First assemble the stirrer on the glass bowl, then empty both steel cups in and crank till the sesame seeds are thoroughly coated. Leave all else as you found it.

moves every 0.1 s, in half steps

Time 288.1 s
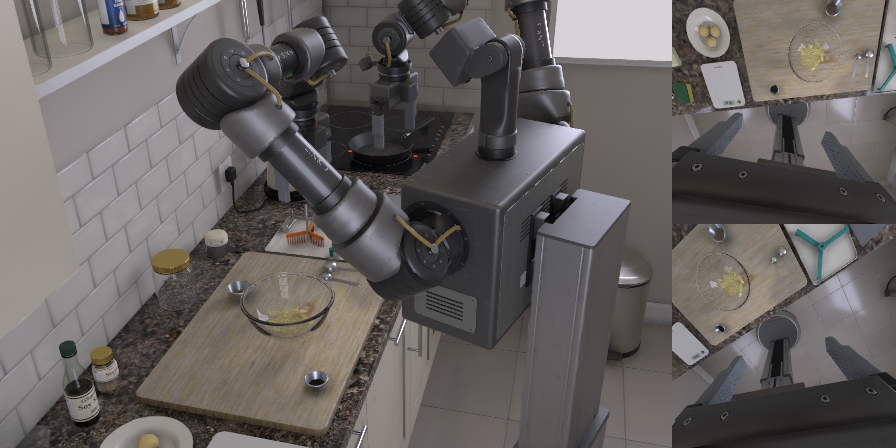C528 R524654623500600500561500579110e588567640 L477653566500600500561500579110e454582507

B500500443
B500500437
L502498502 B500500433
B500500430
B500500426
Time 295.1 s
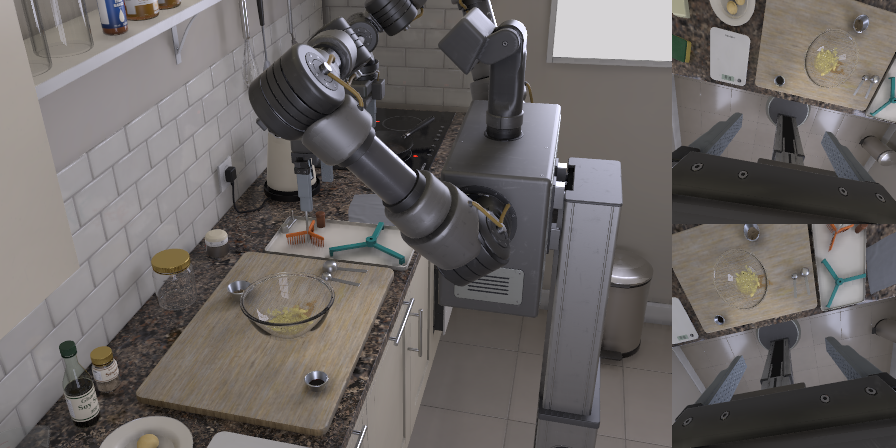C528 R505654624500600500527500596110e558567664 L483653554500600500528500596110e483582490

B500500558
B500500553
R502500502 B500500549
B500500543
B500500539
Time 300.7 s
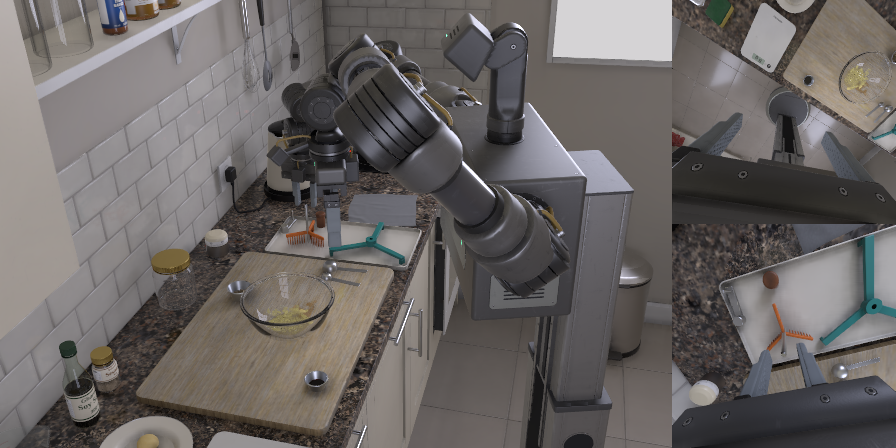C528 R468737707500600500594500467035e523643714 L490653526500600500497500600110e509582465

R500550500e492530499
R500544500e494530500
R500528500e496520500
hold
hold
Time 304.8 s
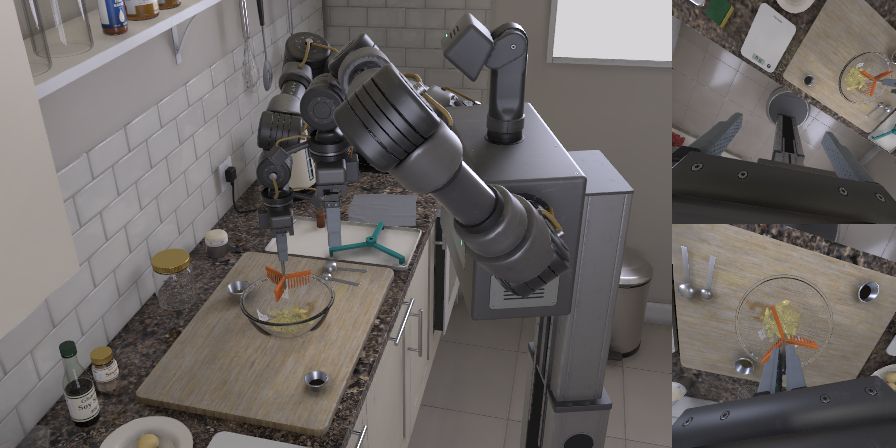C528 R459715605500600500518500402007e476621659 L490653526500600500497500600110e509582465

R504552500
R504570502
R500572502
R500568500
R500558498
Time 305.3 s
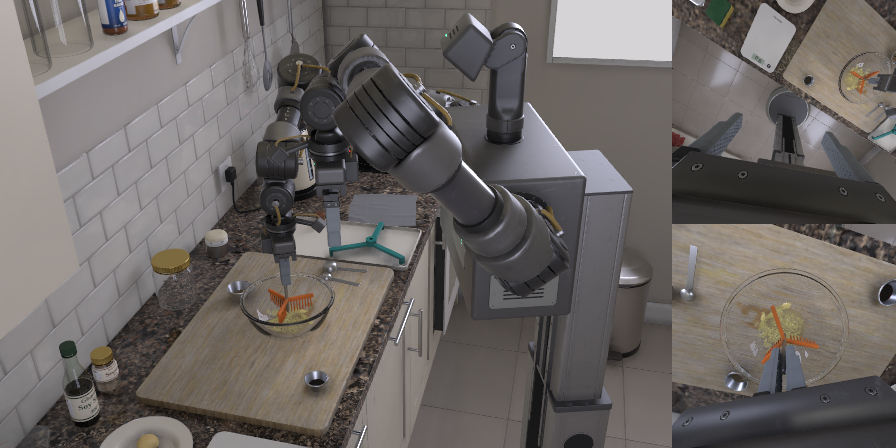C528 R460732605500600500518500402007e472633658 L490653526500600500497500600110e509582465

R502540498
R502526500
R500518500
R500518500
R500510500
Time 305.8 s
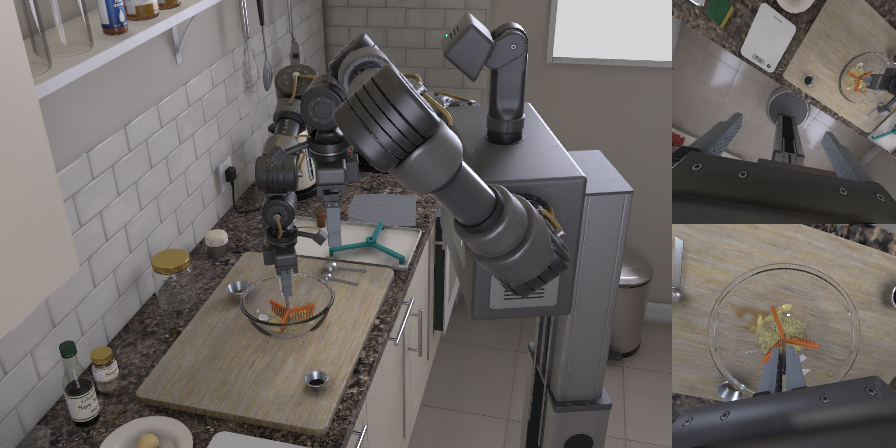C528 R460739605500600500518500402007e471638657 L490653526500600500497500600110e509582465

R500504500500500500529
hold
hold
hold
hold
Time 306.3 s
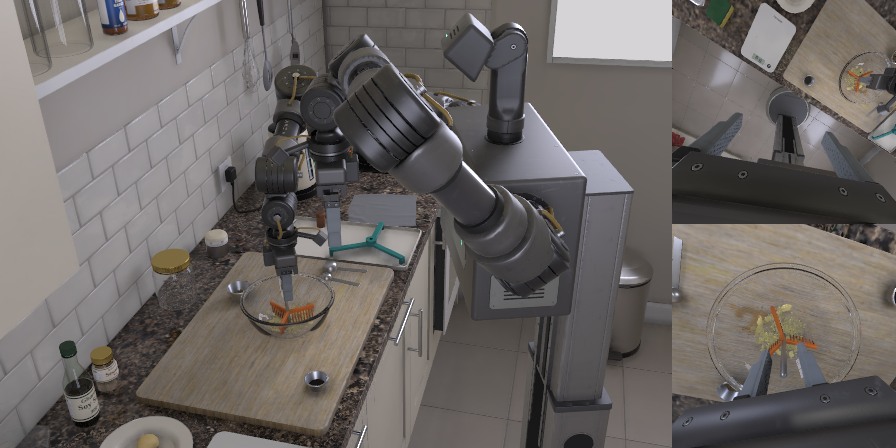C528 R460739605500600500518500402036e471639657 L490653526500600500497500600110e509582465

hold
hold
hold
hold
hold
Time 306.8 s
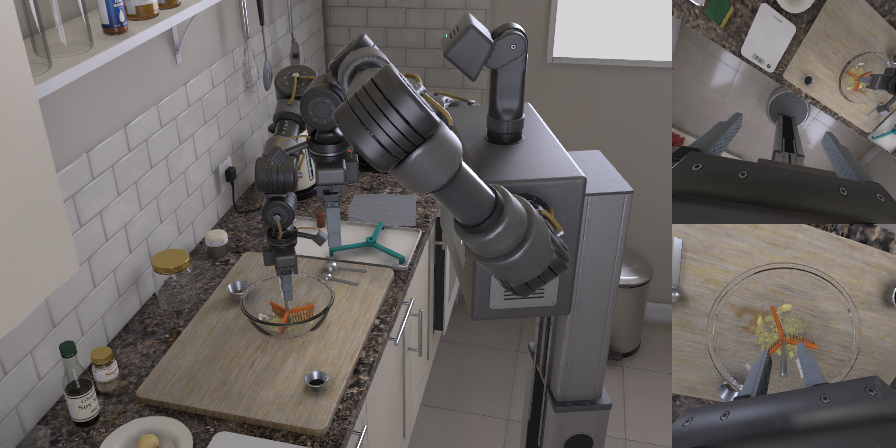C528 R460739605500600500518500402036e471639657 L490653526500600500497500600110e509582465

R502498500e500492496
hold
R502500500
hold
hold
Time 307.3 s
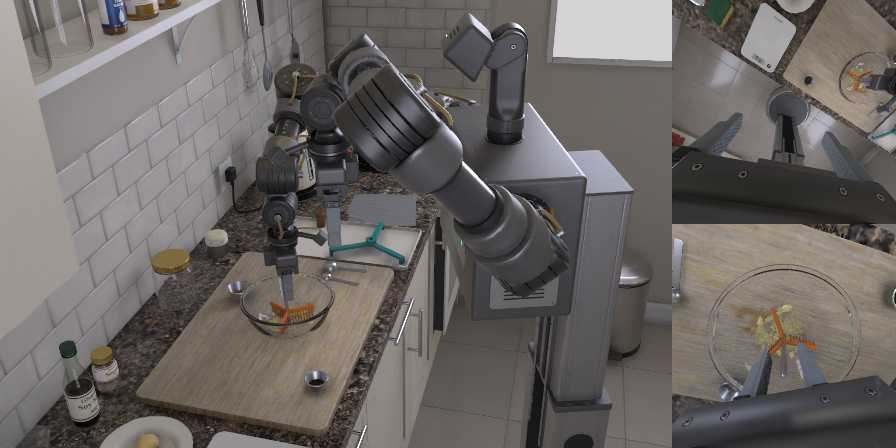C528 R460739605500600500518500402036e471638657 L490653526500600500497500600110e509582465

hold
hold
hold
hold
R500474500
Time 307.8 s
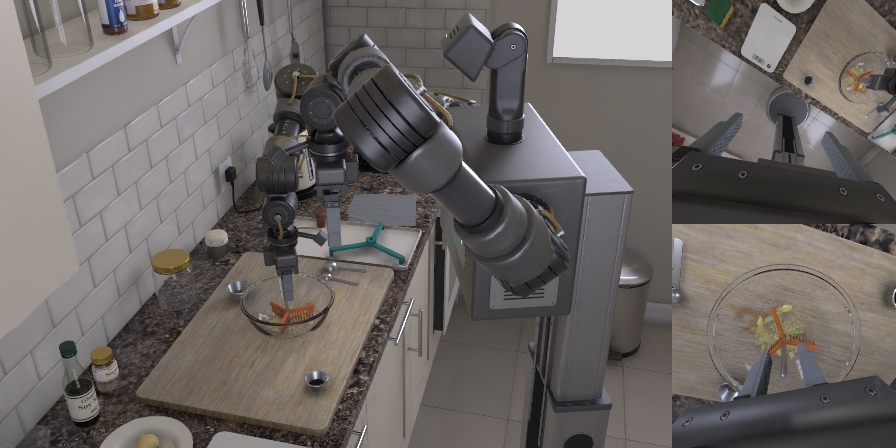C528 R460738605500600500518500402036e471638657 L490653526500600500497500600110e509582465

R504450504500500500514
R516444527500494500500
R532458555500488500500
R546482578500482500500
R553504593500480500500
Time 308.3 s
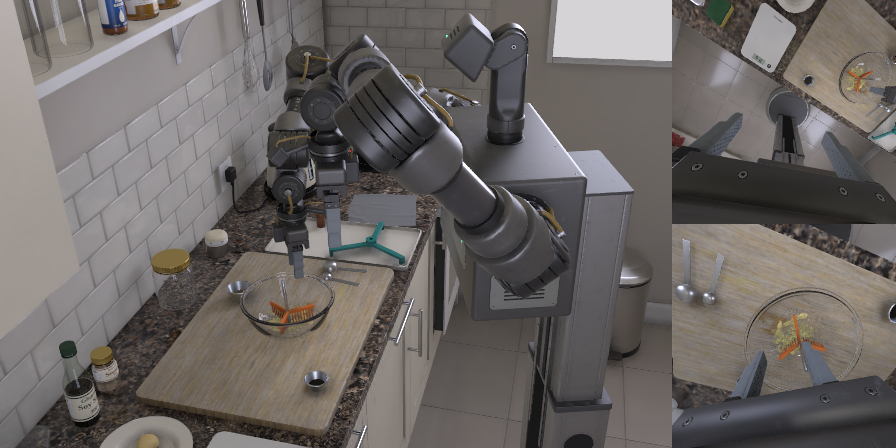C528 R465729614500600500525500403050e477631667 L490653525500600500497500600110e509583465

R554518599500476498500e549508590
R554522599500474498500
R556522597500474500500
R556522597500472500500
R556524597502472500500
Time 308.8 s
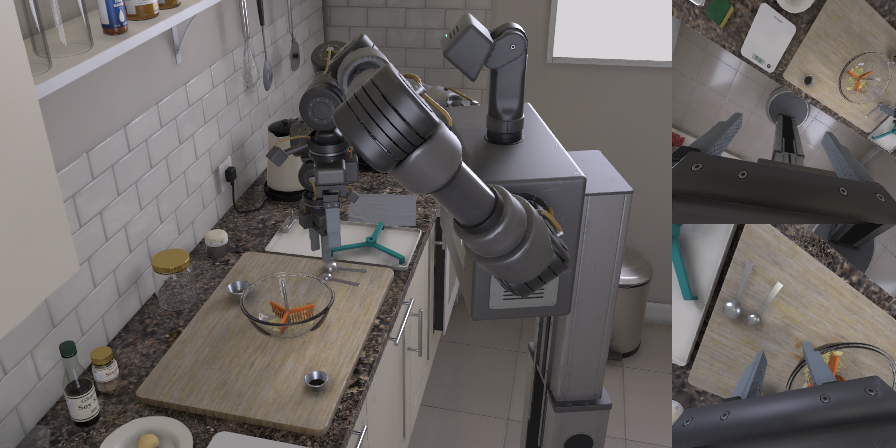C528 R479734638500600499545499411050e492635691 L490653526500600500497500600110e509582465

R556526599502470500500
R556526595500470500500
R556524597500470498500
R554524597500472500500
R554526597500472500500
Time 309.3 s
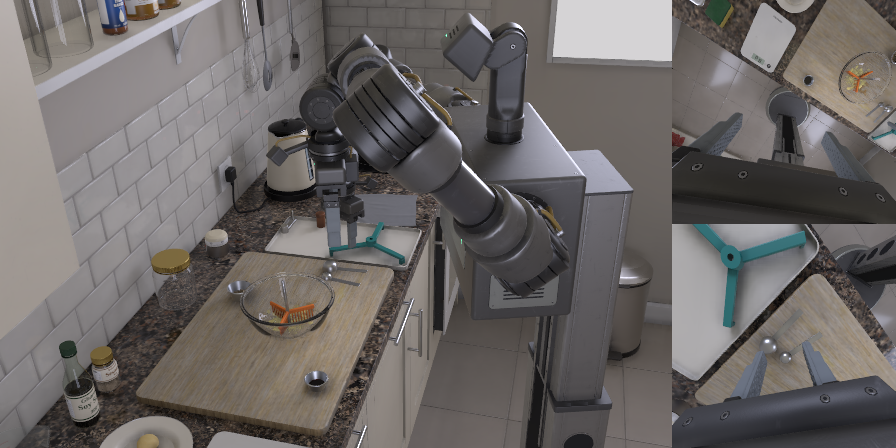C528 R493740663500600499566499425050e517645712 L490653526500600500497500600110e509582465

R554526597502472500500
R554526597502474500500
R554526595502476500500
R551526590500476500500
R545524582500480500500e601528512
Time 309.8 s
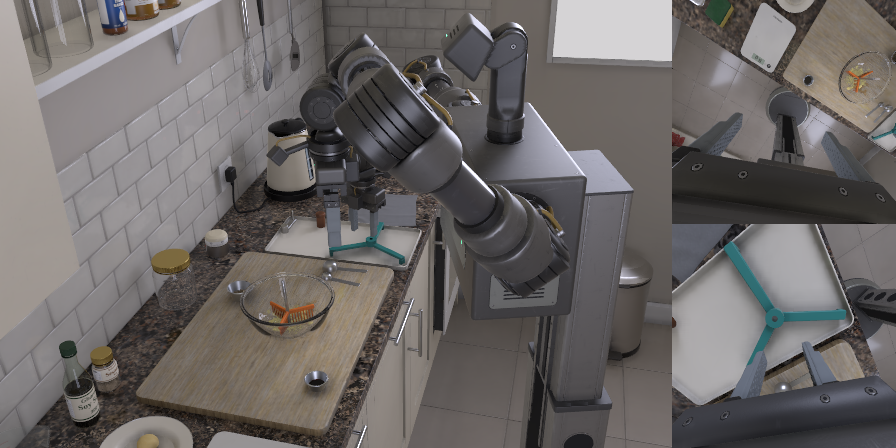C528 R507747689500600499582499443050e549655722 L490653526500600500497500600110e509582465

R537518565502486500500e574514506
R521510538502492500500e540504501
Re512500501
R498500500
hold
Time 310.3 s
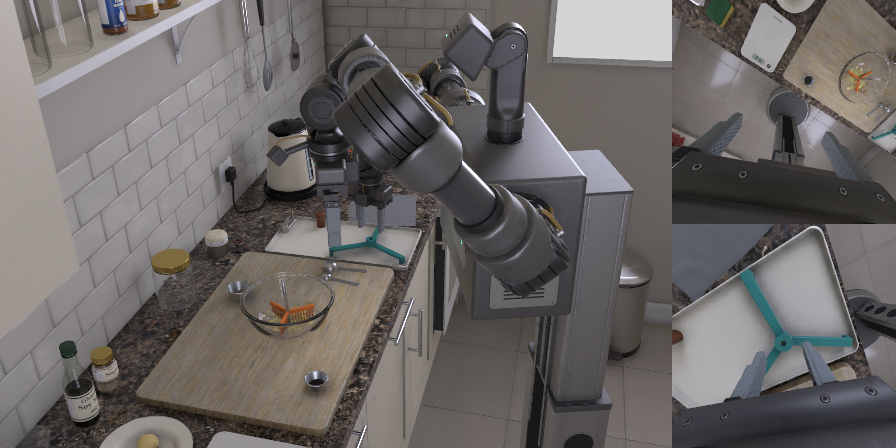C528 R511749695500600500585500447050e560657722 L490653526500600500497500600110e509582465

hold
hold
hold
hold
hold
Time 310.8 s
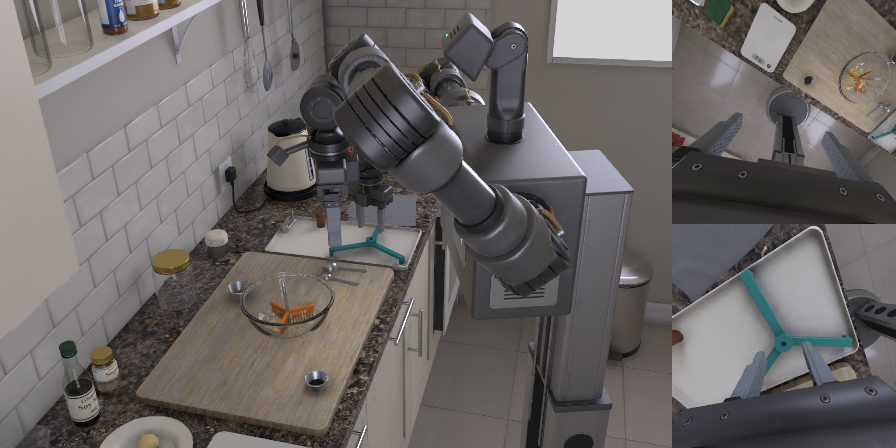C528 R511749695500600500585500447050e559657722 L490653526500600500497500600110e509582465

R500502500
R500522500
R500542500
R500550500
R500546502
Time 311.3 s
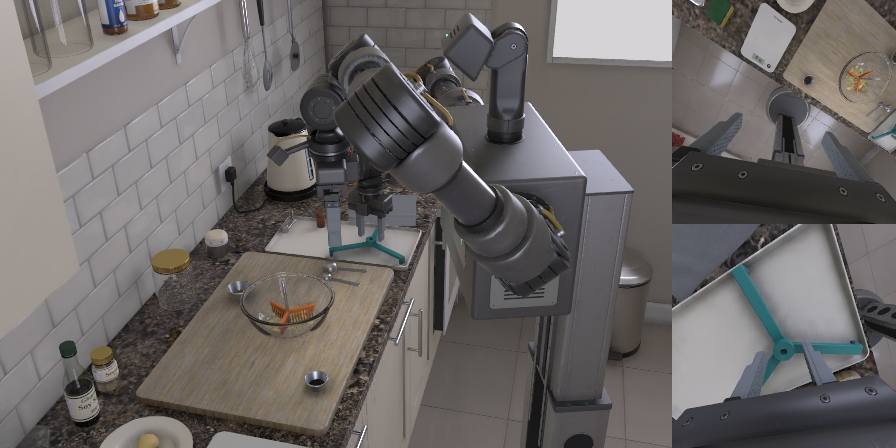C528 R511756695501600500585500447050e556657722 L490653526500600500497500600110e509582465

R502528502
R502510500
hold
hold
R500500500500500500460
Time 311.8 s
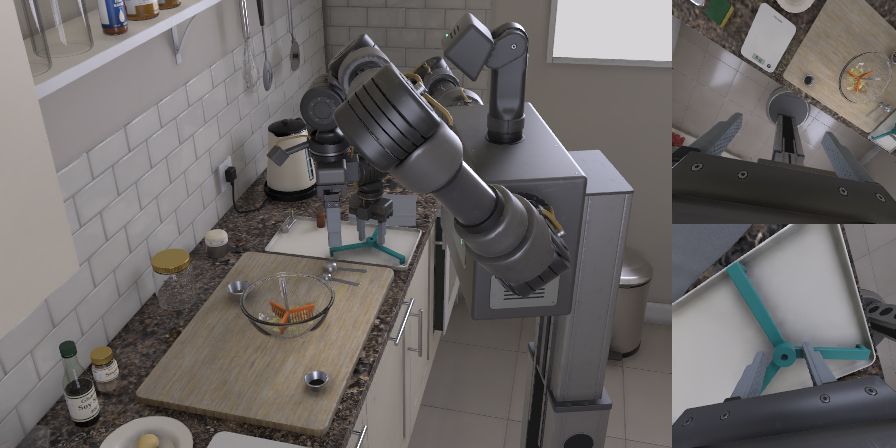C528 R511759695500600500585500447050e555657722 L490653526500600500497500600110e509582465

R500500500500500500460
R498500500500500500460
R500502500500500500468
hold
hold
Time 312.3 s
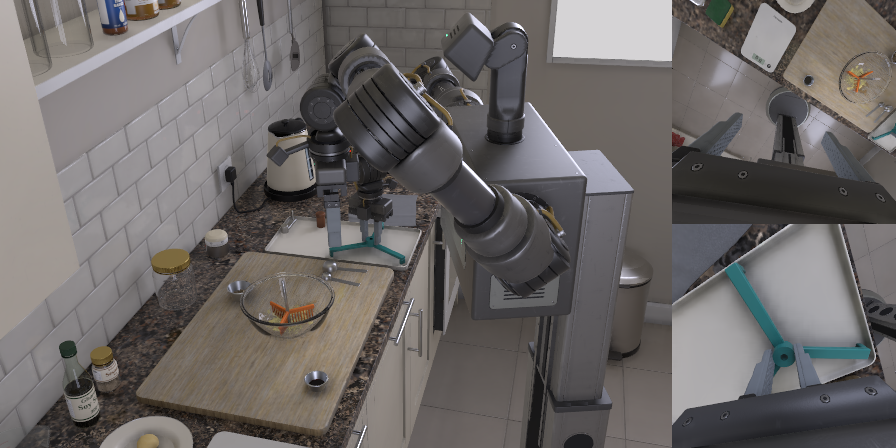C528 R511759695500600500585500447028e555657722 L490653526500600500497500600110e509582465

hold
hold
hold
R500474500
R497448494500502500500
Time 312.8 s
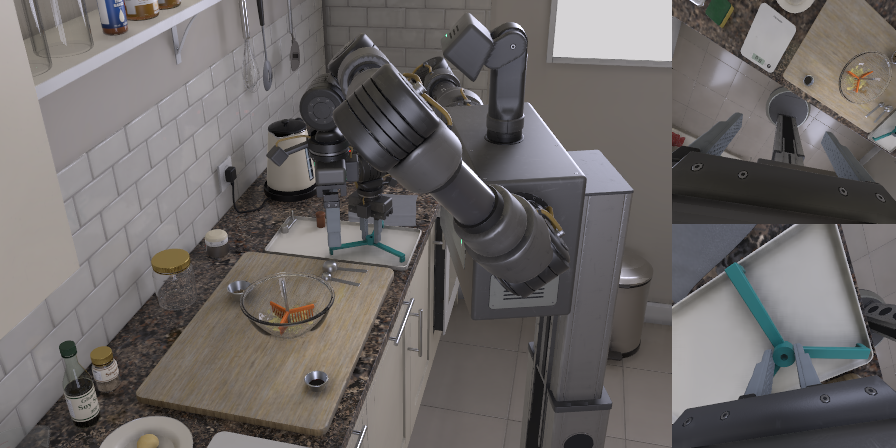C528 R511756696500600500585500447028e556657722 L490653526500600500497500600110e509582465

R483436466500510500500
R467440435500518500500
R453448414500524500500
R447454407500528498500
R446460405500530498500
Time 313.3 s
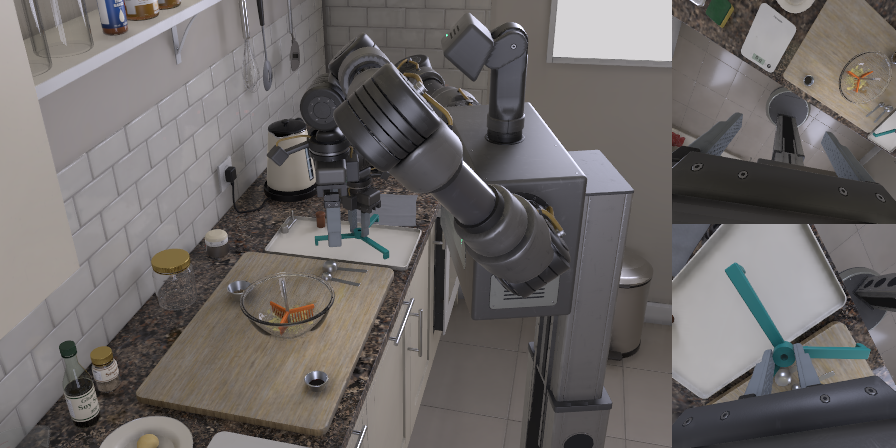C528 R501743678500600500574500432028e542654721 L490653526500600500497500600110e509582465

R448462403500532500500
R450464404500534500500e375464456
R450464404500536500500e376456446
R448464403500536500500e381442436
R448464403500538500500e390440427
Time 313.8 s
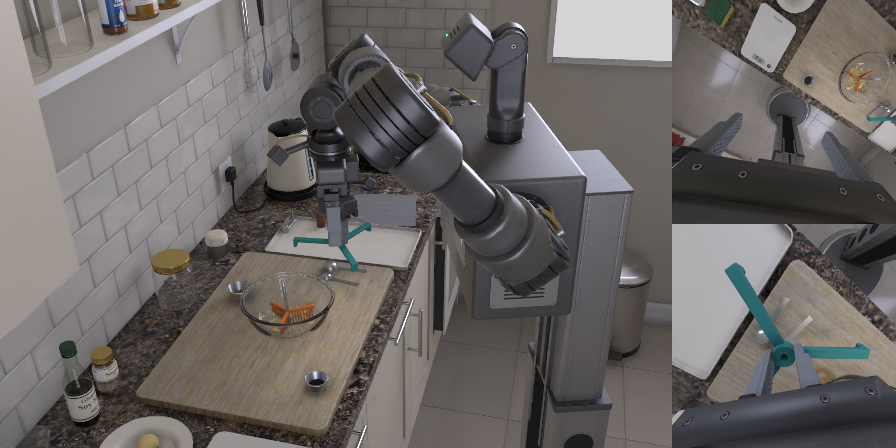C528 R488734654500600500551500414028e511645708 L490653526500600500497500600110e509582465

R446464405500538500500e400446422
R448466405498536500500e413458417
R448466405498534500500
R448466405500534500500
R448468403500534500500
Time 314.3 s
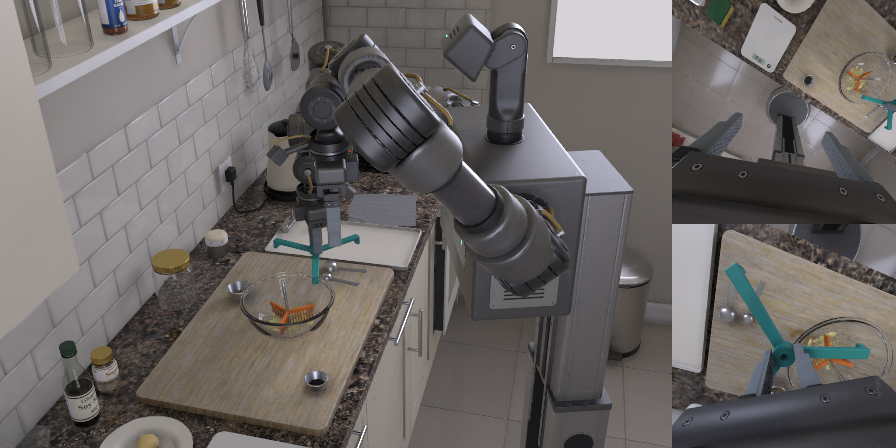C528 R475726631500600500522500403028e489634687 L490653526500600500497500600110e509582465

R448468401500532500500
R448468403500530500500e449470408
R448468405500528502500e460452402
R455472418498522502500e473456415
R465478437500516502500e481470438
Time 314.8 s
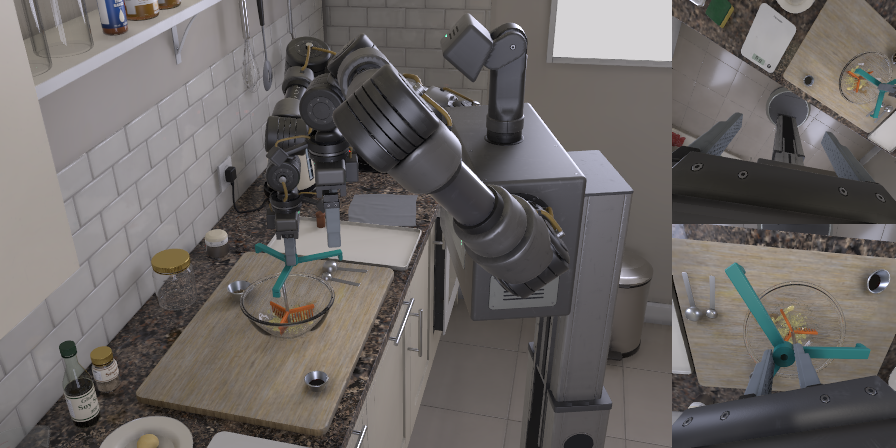C528 R464719610500600500501500400028e477625664 L490653526500600500497500600110e509583465

R481486464500510500500
hold
hold
hold
hold
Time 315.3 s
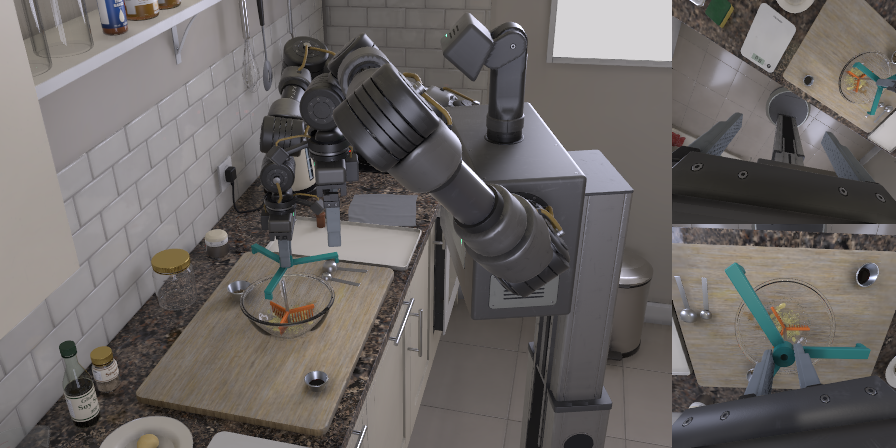C528 R461717605500600500496500400028e475624659 L490653526500600500497500600110e509582465

hold
hold
hold
hold
hold
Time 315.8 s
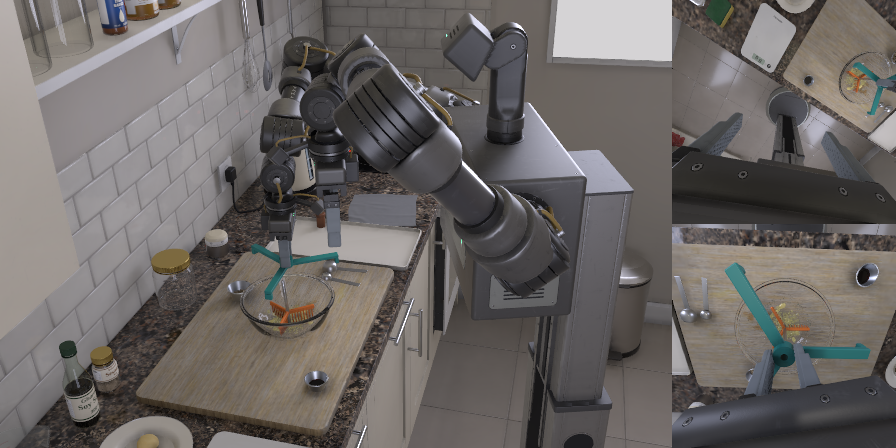C528 R461717605500600500496500400028e475624659 L490653526500600500497500600110e509582465

R500500500
hold
hold
hold
R490520501
